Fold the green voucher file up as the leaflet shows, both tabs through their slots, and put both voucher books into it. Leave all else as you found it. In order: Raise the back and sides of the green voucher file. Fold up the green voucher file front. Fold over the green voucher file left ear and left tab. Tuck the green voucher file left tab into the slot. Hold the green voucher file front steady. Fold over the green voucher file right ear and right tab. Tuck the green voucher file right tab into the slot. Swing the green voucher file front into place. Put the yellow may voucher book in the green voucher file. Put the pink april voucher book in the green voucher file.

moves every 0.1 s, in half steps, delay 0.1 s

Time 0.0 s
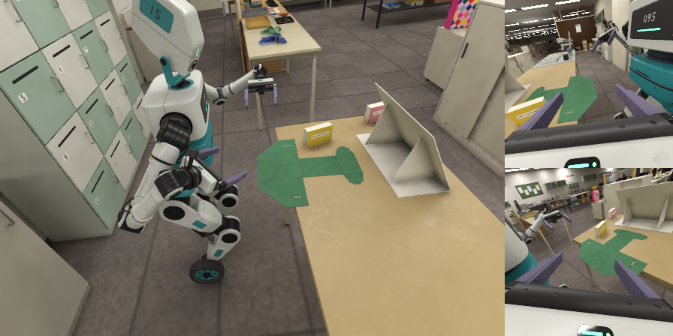C540 R466644430552538576569534436128e379670394 L494652540497526403400501503128e431670617

hold
R500496500 L500496500
R500484500e500484500 L500484500e500484500
R500470500e499468502 L500470500e498468499
R500458500e500458500 L500456500e500458500
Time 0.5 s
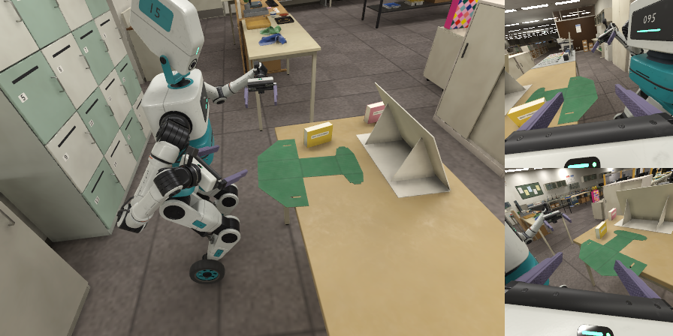C540 R466640430552538576569534436128e379667394 L494648540497526403400501503128e431666617

R500448500e504454493 L500448500e504454502
R500448500e504454493 L500448500e504454502
R500456500e500458500 L500458500e500458500
R500460500e499458502 L500460500e498460499
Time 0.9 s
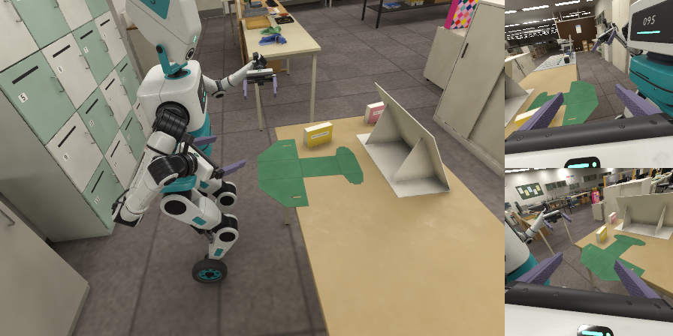C540 R466630430552538576569534436128e380657393 L494637540497526403400501503128e431656617

R500458500e499458502 L500458500e500458500
R500458500e500458500 L500456500e500458500
R500460500e499460502 L500460500e500458500
R500462500e498460504 L500462500e498460499
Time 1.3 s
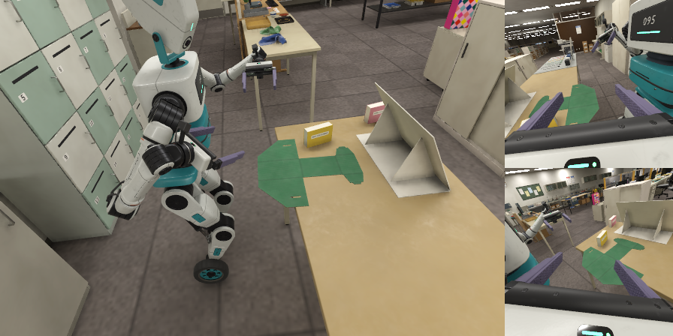C540 R466621430552538576569534436128e380648393 L494628540497526403400501503128e431647617

R500470500e495464511 L500472500e494462499
R500486500e495480509 L500486500
hold
L500500500
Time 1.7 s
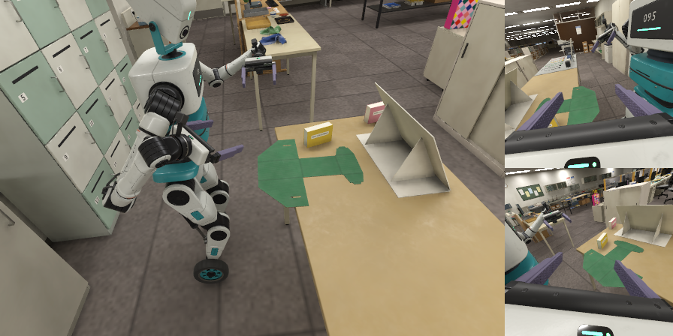C540 R466617430552538576569534436128e379643395 L494625540497526403400501503128e431642617

hold
hold
hold
B500500497
B500500491
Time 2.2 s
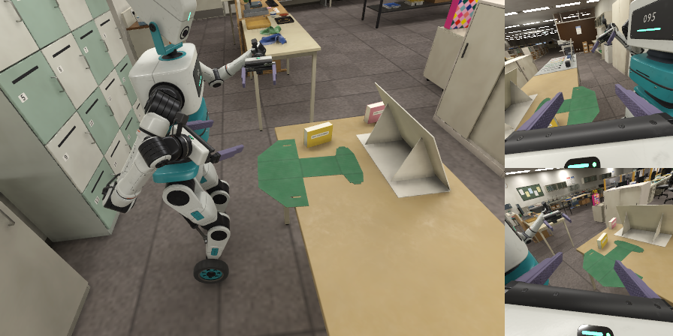C540 R466617430552538576569534436128e379643394 L494624540497526403400501503128e431642617

B500500483
B500500475
B500500468
R498498499 L501500498 B500500460
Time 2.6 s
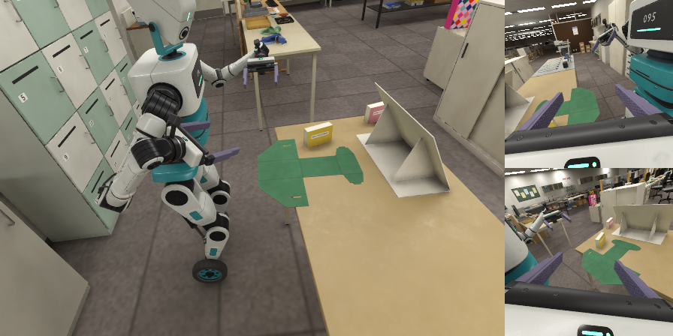C540 R462617426556538573565534432128e372643396 L496624534491526404400501509128e439642615

B500500453
B500500446
B500500441
B500500435
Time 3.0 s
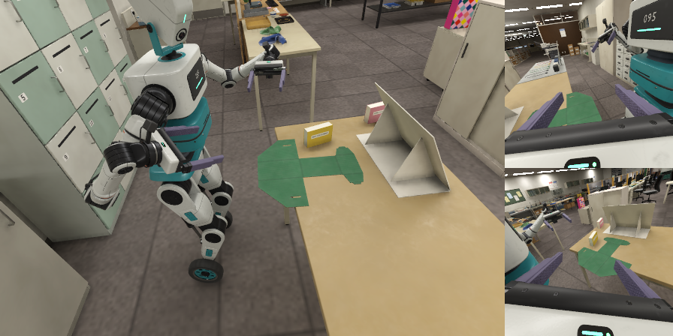C540 R450616417567538564554534423128e356643402 L500624519477526406403501524128e457642607

B500500430
L499498497 B500500426
B500500423
R498500499 L500500500 B500500421
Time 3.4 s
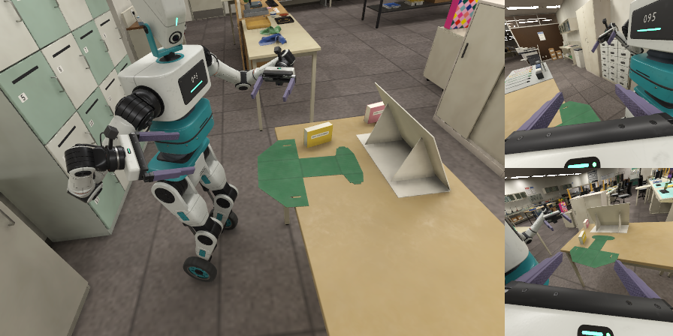C540 R431616409579538548537534413128e335643415 L502624497457526413410501545128e480642592

B500500419
L500500500500500500500 B500500417
B500500417
B500500418
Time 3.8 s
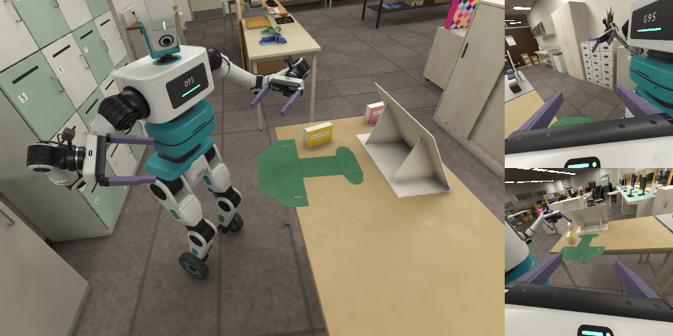C540 R408616404588538527514534407128e316643434 L499624472437526427424501565128e500642569

B500500419
B500500421
B500500424
B500500428
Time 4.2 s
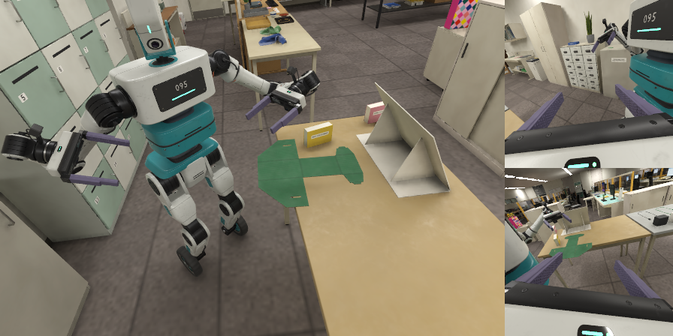C540 R385616405592538505491534406128e303643456 L489624449421526444443501582128e514642543

B500500433
B500500438
B500500443
R503500499 L502500501 B500500449
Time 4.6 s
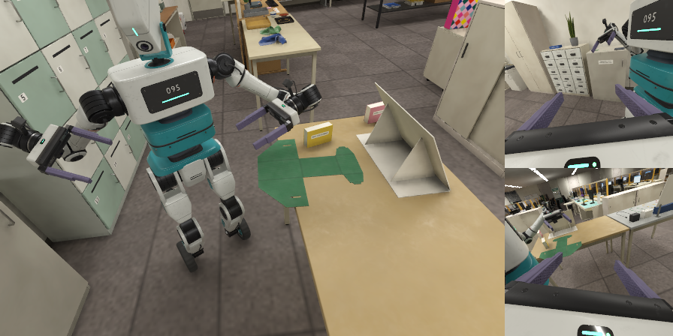C540 R366616410591538486473534410128e297643475 L477624433412526461460501592128e521642521

B500500455
B500500463
B500500470
B500500478
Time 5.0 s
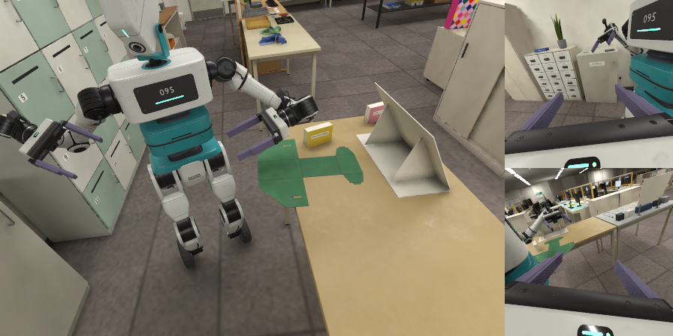C540 R355616415589538475461534414128e294643488 L469624424407526473472501596128e522642507

L502500501 B500500486
hold
B504500499
B512500500
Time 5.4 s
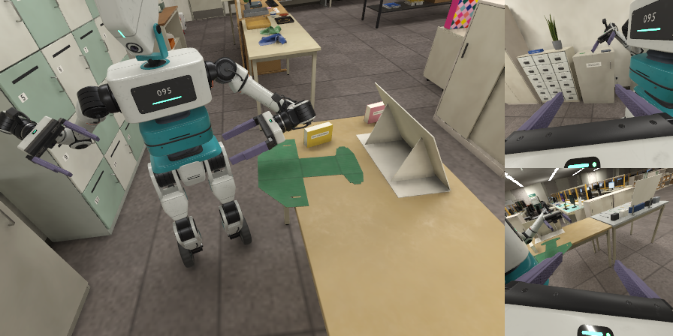C540 R352616417588538472458534416128e294643490 L466624422406526476475501597128e523642503

R502502496 L501500498 B522500500
B532500500
B540500500
B547500500
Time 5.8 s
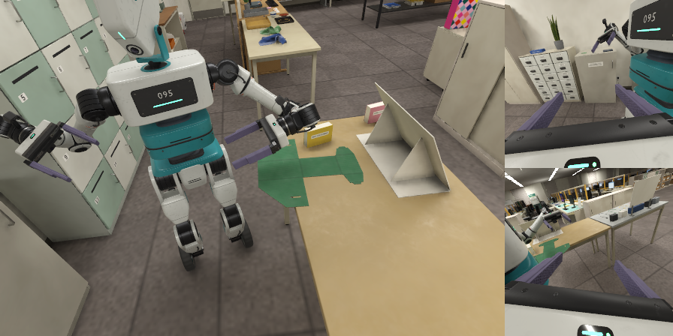C540 R356617407588538472458534416128e299643478 L470624412407526476475501597128e527642492

B554500500
B560500500
B564500500
B566500500
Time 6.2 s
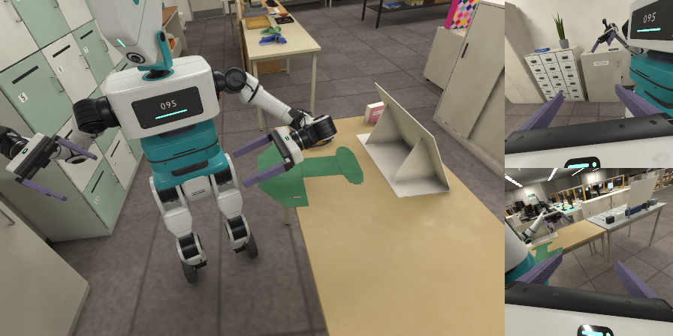C540 R365617384588538472458534416128e308643454 L479624389407526476475501597128e537642468

B568500500
B569500500
B568500500
B566500500
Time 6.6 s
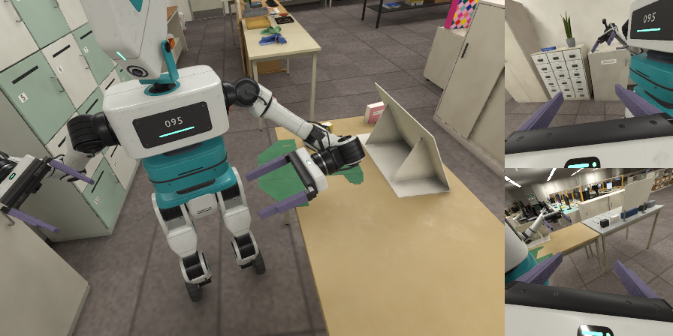C540 R376617356588538472458534416128e319643426 L490624361406526476475501597128e547642440

L499500502 B562500500
B557500500
B551500500
B545500500
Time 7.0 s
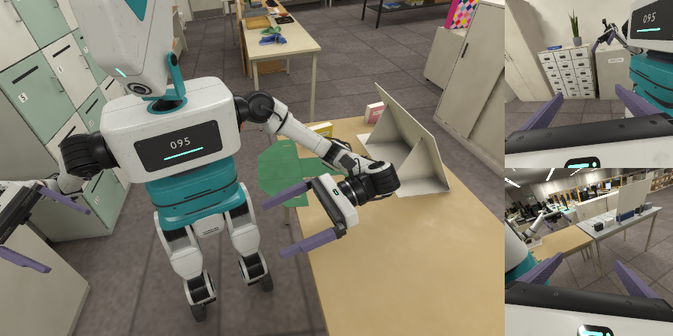C540 R386617331588538472458534416128e328643402 L499624336406526476475501597128e556642416

B537500500
B528500500
B519500500
B509500501
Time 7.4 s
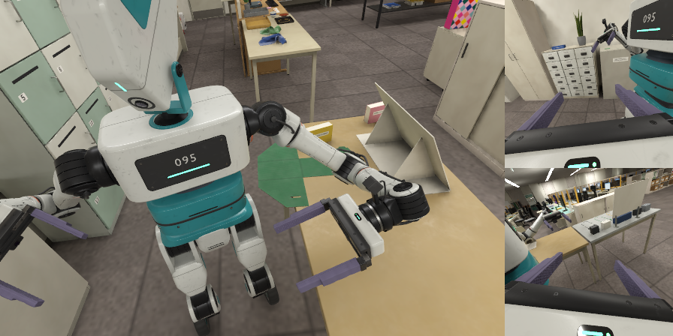C540 R391617317588538472458534416128e333643390 L505624322406526476475500597128e561642404

B502500502
B500500506
B500500512
B500500519
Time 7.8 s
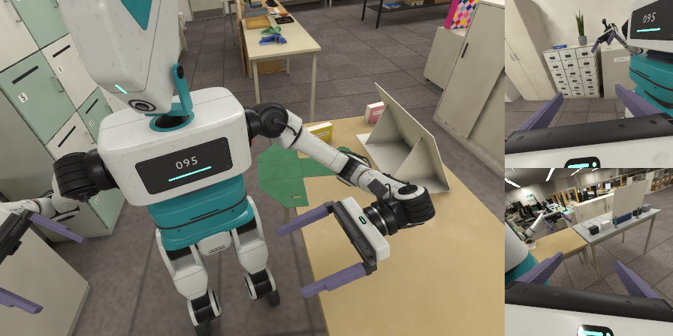C540 R392617316588538473460534415128e333643388 L506624322407526475474501597128e561642406

B500500525
B501500531
L502500501 B501500537
R503500499 B500500543
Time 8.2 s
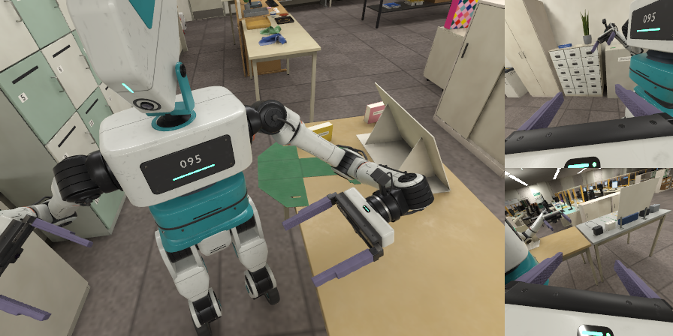C540 R399617312590538480467534412128e335643378 L512624328409526467466501594128e560642417

B500500548
B500500553
B500500557
B500500562
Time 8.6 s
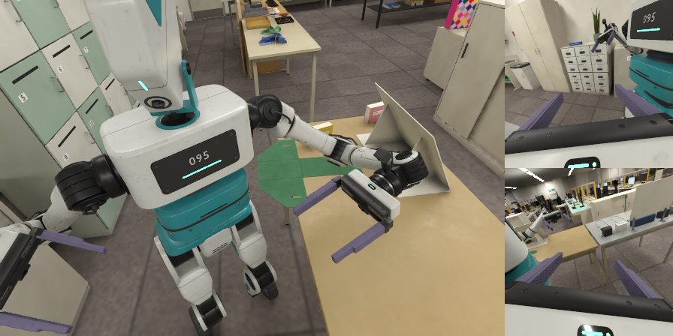C540 R413617307592538494480534408128e339643361 L522624339415526454452501588128e556642436

B500500566
B500500570
B500500573
L499500502 B500500577
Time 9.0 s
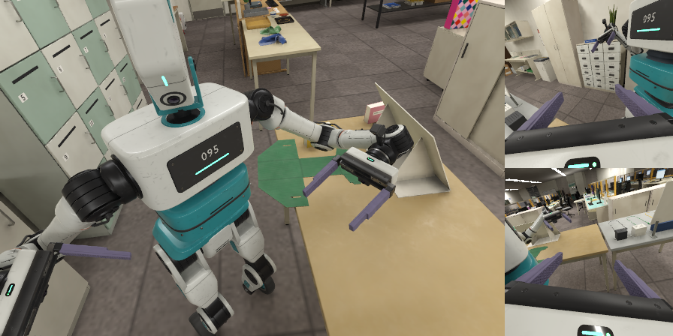C540 R433617304591538513500534406128e349643341 L532624357427526437435501576128e545642459

L499500502500498500500 B500500579
B500500581
R500500500 L500500500500500500500 B500500583
B500500584
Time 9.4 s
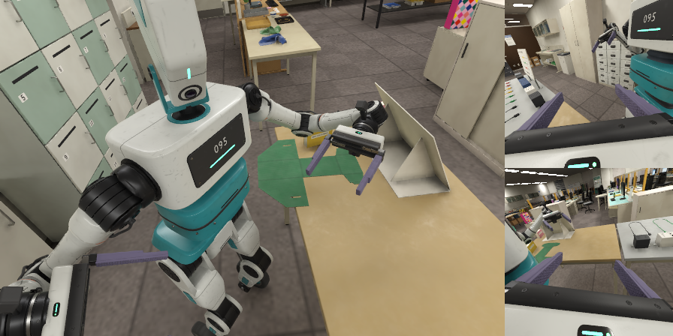C540 R456617305585538535522534409128e366643321 L539624381445526421418501558128e527642484

B500500584
L500500500 B500500585
B500500585
B500500584
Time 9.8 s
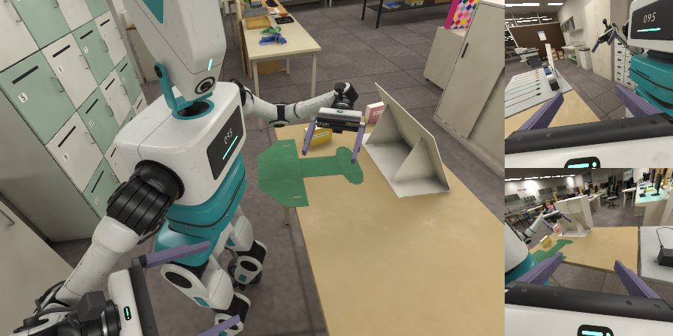C540 R479617312574538556545534417128e389643304 L541624407467526409406501535128e502642503

B500500583
B500500581
B500500579
B500500577
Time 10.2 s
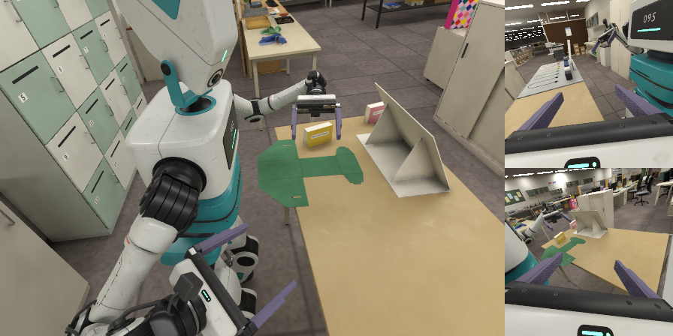C540 R500617324557538572564534431128e413643295 L535624432490526404401501510128e475642515

B500500574
B500500570
B500500566
B500500563
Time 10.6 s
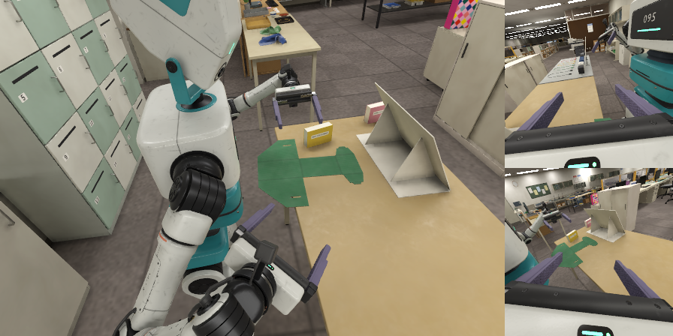C540 R515617339540538583578534447128e436643291 L526624452512526404401501488128e449642520

B500500558
B500500553
L501500498 B500500548
B500500543
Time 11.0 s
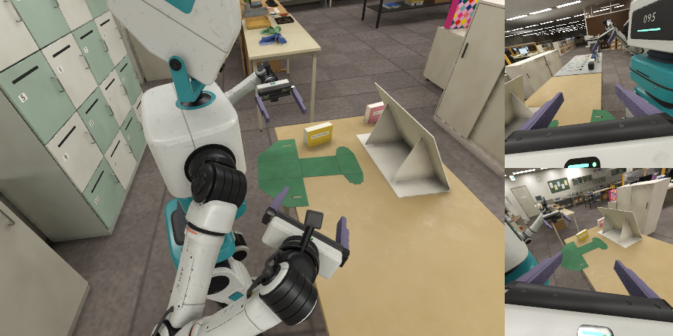C540 R524617353525538589586534461128e454643292 L515624466528526407404501471128e429642520

B500500538
B500500532
B500500526
R499500497 B500500519
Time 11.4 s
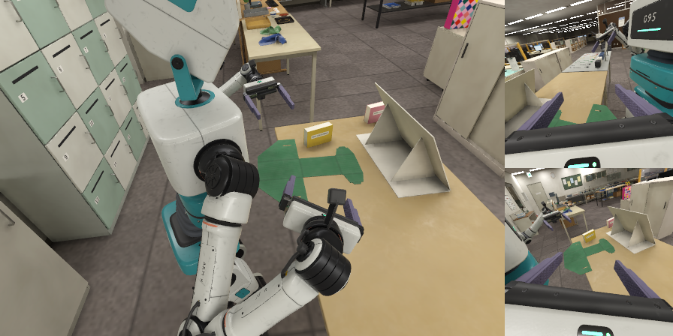C540 R528617362516538591589534471128e465643294 L508624474538526411408501461128e417642518

B500500513
L501500498500502500500 B500500507
hold
hold
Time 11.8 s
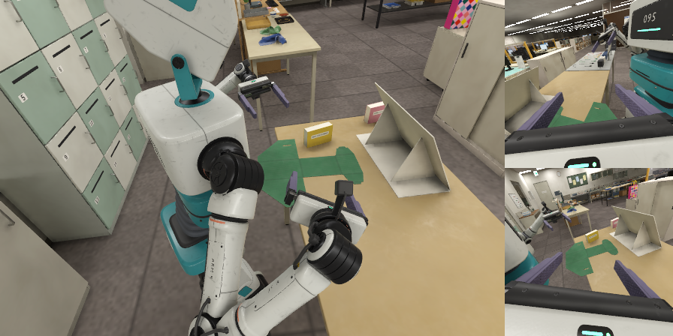C540 R529617365513538592590534474128e467643295 L505624476540526412409501459128e414642518

L500500500
hold
hold
L490522502505502485460
L481542502508504471460
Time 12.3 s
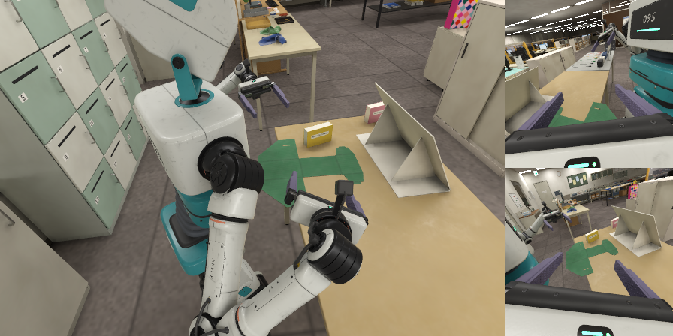C540 R529617365513538592590534473128e467643295 L505625476540526412409502459128e413643517

L477550502511504465460
L478550504511504465500
L479550503511504465460
L479550503511504465462
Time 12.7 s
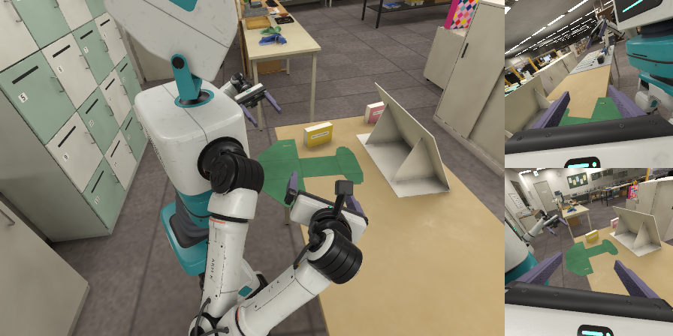C540 R529617365513538592590534473128e467643295 L500636477544521413412529463088e405650509

L479550503513504466500
L477550502513506466500
L477550502511506465500
L478550504511504465500
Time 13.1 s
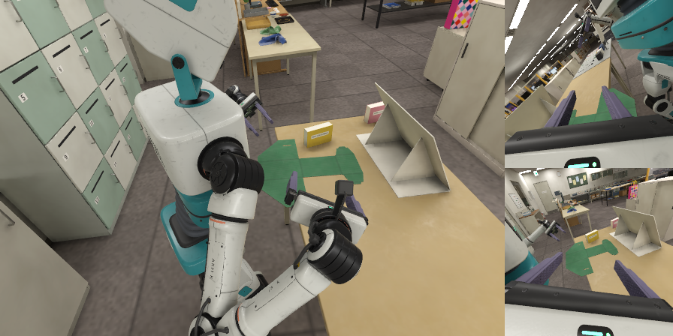C540 R529617365513538592590534473128e467643295 L495646477546517413422555469050e400655500

L479550503513504466500
L477548502513506466500
L477548502511506465500
L477550502511504465500
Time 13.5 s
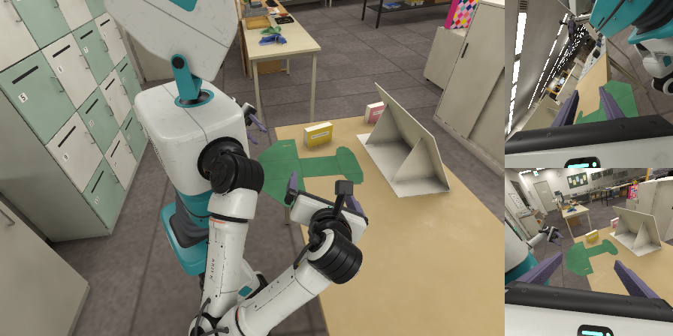C540 R529617365513538592590534473128e467643295 L490657478547512413438575477050e397659493

L477550502513504466500
L477548502513504466500e495506484
L476548503511504465500e491500495
L476550503511504465500e488494505
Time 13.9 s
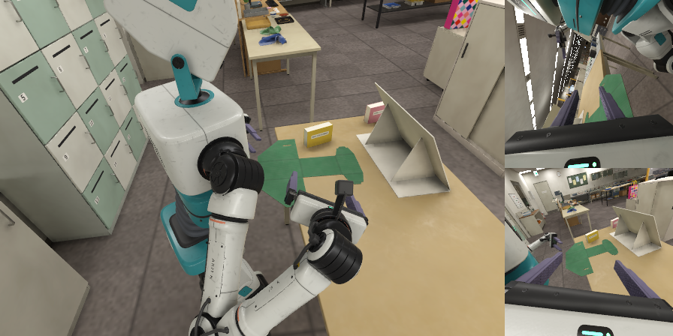C540 R529617365513538592590534473128e467643295 L485668478548507412460591486050e396661489

L477550502513504466500e491492509
L477552502513504466500e495492511
L477560502512504468500e504496511
L479566503511504470500e512498513
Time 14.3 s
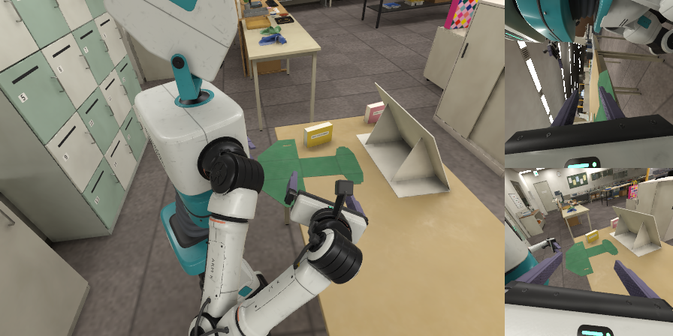C540 R529617365513538592590534473128e467643295 L480679479546502411485599494050e395659490

L484568501509504478500e517498515
L490562502506502488500e523502512
L496540500504500493500
L500516500
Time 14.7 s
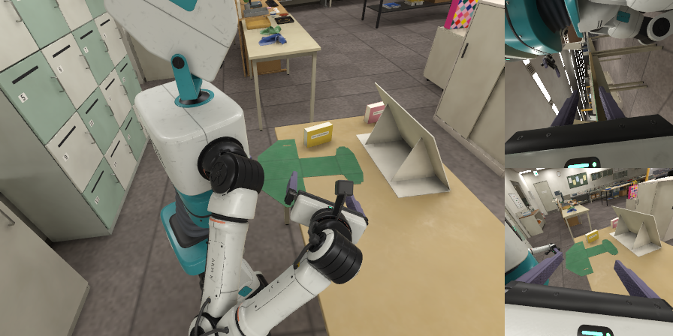C540 R529617365513538592590534473128e467643295 L477693479545500411499600499050e399660492

hold
L500500500
hold
hold
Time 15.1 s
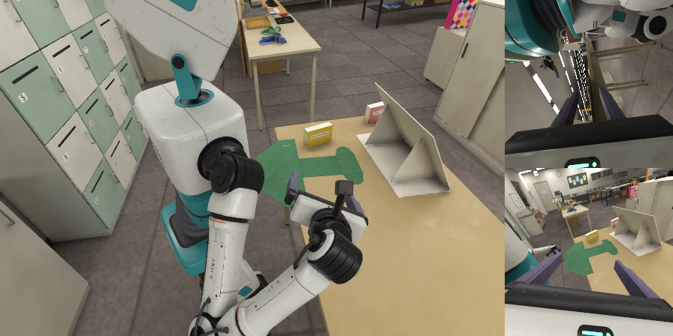C540 R529617365513538592590534473128e467643295 L477694479545500411500600500050e399660492

hold
L520500488500502500500
L539498475
L548498468500502500500
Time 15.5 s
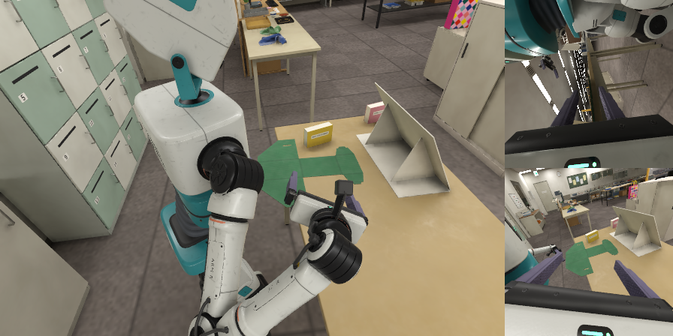C540 R529617365513538592590534473128e467643295 L481694476544500410500600500050e401661491

L547500470500502500500
L547498470500502500500
L543498473
L527500482
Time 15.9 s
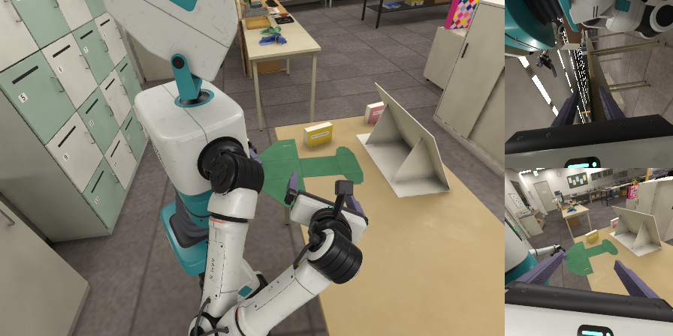C540 R529617365513538592590534473128e467643295 L491693470543500410500600500050e407663489

L510500494
hold
L499500502500500500460
L499500502500502500460
L500500500500500500460
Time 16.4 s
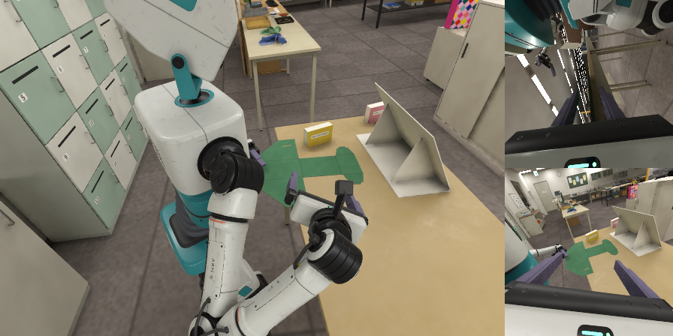C540 R529617365513538592590534473128e467643295 L492693469542500409500600500050e408664489

L500500500500500500460
L500500500500500500474
hold
R505504503500500500460 L500500496501500498500
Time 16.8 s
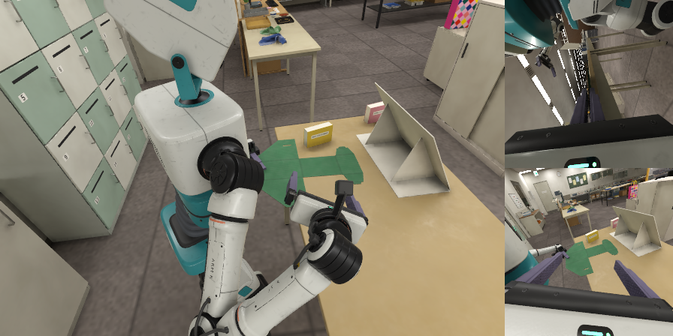C540 R529617365513538592590534473128e467643295 L492693469542500409500600500001e408664489

R531522518498498499460 L501496476499502488500
R557542533498496499460 L503494454500504478500
R571552541497496496460 L506496440499506479500
R573552542496494496460 L505500433500506487500
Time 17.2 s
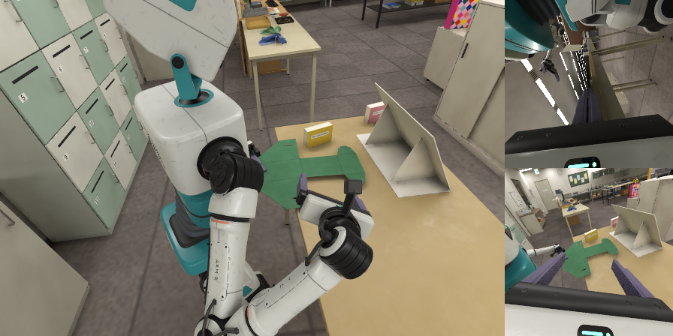C540 R537623370510539592591533475093e474643294 L493693463540496409511599500001e409666485

R573552542494494495460 L504500430499506493500
R573554542494492495460 L505498433500506496500
R573556542492490494460e574478486 L505498433501506498500
R573556542491488491474 L504498430500506500500
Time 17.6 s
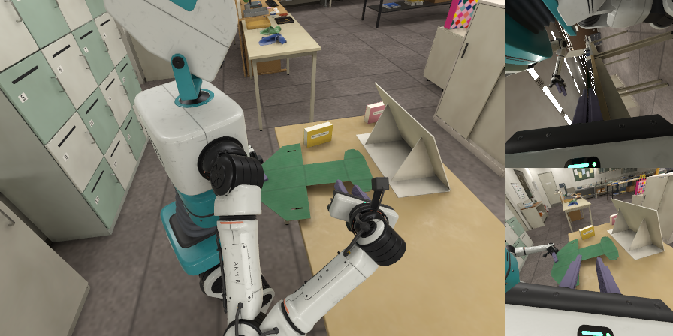C540 R553634380505542591594529481015e490640291 L494692448536494407516599500001e408668478

R571554541489486490500 L503500432500506500500
R571554541489486490500 L503498437498506499500
R571556541488484489500 L503498463
R571556541486482488500 L500498487500502500500
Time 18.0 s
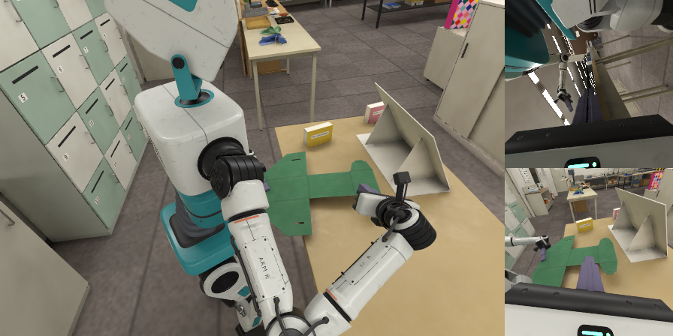C540 R568647389498549587597522490000e511632292 L495692434531493405516599498001e408669473

R569552537487482487500
R564548533487482487500e577500552
R564548533487480487500e573520573
R567552536485478486500e574522589
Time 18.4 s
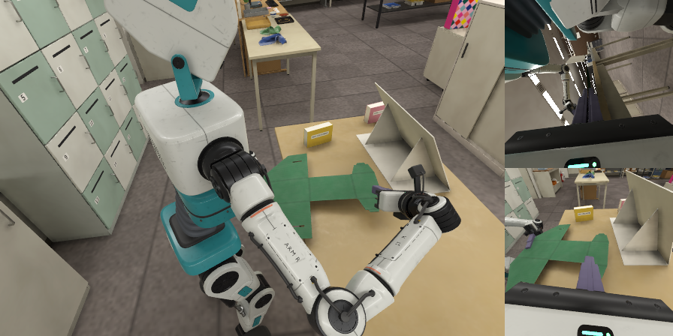C540 R582658397489558581599513504000e529631304 L495692433531494405515599499001e408669473

R567554536483476485500
R565552535481474484500
R560556533481474484500
R554566527483478485500
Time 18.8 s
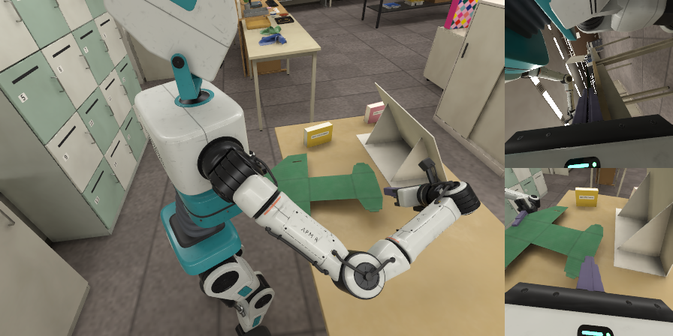C540 R596669405481568571597504522000e544632326 L495692433531494405515599499001e408669473

R537556519488484489500
R518528509
hold
hold
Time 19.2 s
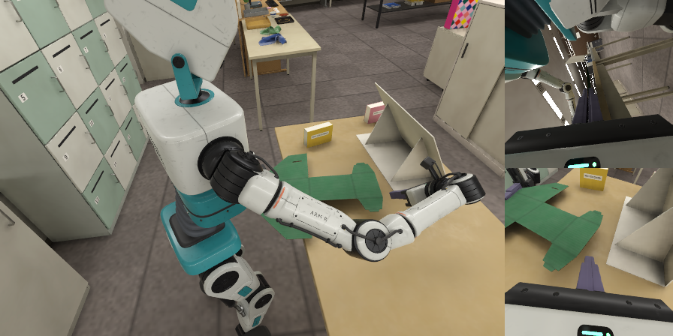C540 R602679408478574564595501532000e548630335 L495692433531494405515599499001e408669473

R501500498498500499500
hold
hold
R498504504
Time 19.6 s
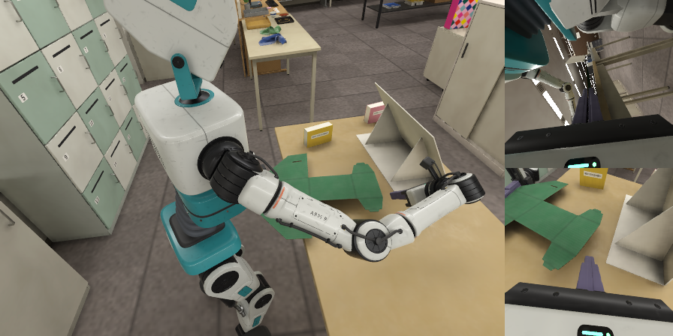C540 R602679408479575563595500532000e548630335 L495692433531494405515599499001e408669473

R491524522
R483542538
R480544539
R482538531
